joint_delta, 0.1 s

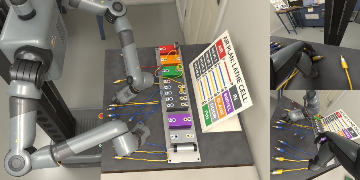R joints -15 60 7 121 84 -68 -39, 435 -348 136, -1 0 -100, 57 82 0, 39, tips 17 9 116, 27 84 117, 6 44 75, -13 40 67. L joints 69 13 -94 76 114 -74 -65, 346 -48 0, -20 40 -89, 78 62 10, 13, tips 18 -26 108, 26 -67 109, 6 -44 75, -13 -40 67. Torso joints 722. Base. Camera 451 -737 1137, -2 54 -84, 100 -4 -5

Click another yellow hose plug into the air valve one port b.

R500500500500500500500501t500500500i500500500m500500500r500500500 L500500500500500500500501t500500500i500500500m500500500r500500500 B500500500
